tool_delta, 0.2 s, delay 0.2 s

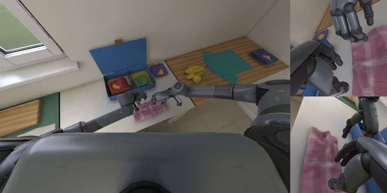R 103 682 293, -4 100 -4, -100 -3 9, 40, tips 17 19 124, 26 75 124, 6 75 125, -15 75 121. L -27 687 314, 6 100 4, -64 6 -77, 39, tips 16 -19 124, 26 -74 124, 6 -75 125, -15 -75 121. Base. Head 0 63. Camera 780, 0 89 45, 100 0 0

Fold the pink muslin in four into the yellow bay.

R530517519499492469499t500500500i500500500m500500500r500500500 L513481518499500530499t500500500i500500500m500500500r500500500 B500500500
